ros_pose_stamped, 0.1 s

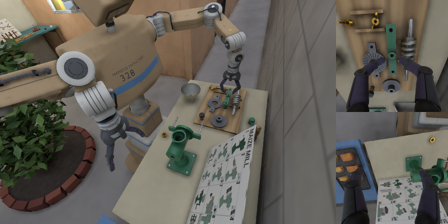R 329 -319 299, 0 0 -100, 0 100 0, 126, tips 0 -74 146, 0 74 147. L 446 351 95, 0 0 -100, 98 18 0, 31, tips 0 24 146, 0 -24 147. Base. Camera 656 -426 754, -49 50 -72, 81 58 -14
right_pose: {position: {x: 0.3285, y: -0.3189, z: 0.2989}, orientation: {x: 0.000, y: -1.000, z: 0.000, w: 0.001}}
right_gripper: {position: 0.1261}
right_thumb: {thumb_x: 0.0000, thumb_y: -0.0744, thumb_z: 0.1461}
right_index: {index_x: 0.0000, index_y: 0.0737, index_z: 0.1467}
left_pose: {position: {x: 0.4463, y: 0.3512, z: 0.0948}, orientation: {x: 0.642, y: 0.767, z: -0.002, w: 0.000}}
left_gripper: {position: 0.0315}
left_thumb: {thumb_x: 0.0000, thumb_y: 0.0243, thumb_z: 0.1461}
left_index: {index_x: 0.0000, index_y: -0.0237, index_z: 0.1468}
base: {forward: 0.0000, left: 0.0000, turn_left: 0.000}

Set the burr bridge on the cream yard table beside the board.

right_pose: {position: {x: 0.3288, y: -0.3187, z: 0.2987}, orientation: {x: 0.000, y: -1.000, z: 0.000, w: 0.000}}
right_index: {index_x: 0.0000, index_y: 0.0736, index_z: 0.1468}
left_pose: {position: {x: 0.4477, y: 0.3512, z: 0.0653}, orientation: {x: 0.642, y: 0.767, z: -0.001, w: 0.000}}
left_thumb: {thumb_x: 0.0000, thumb_y: 0.0248, thumb_z: 0.1466}
left_index: {index_x: 0.0000, index_y: -0.0239, index_z: 0.1470}
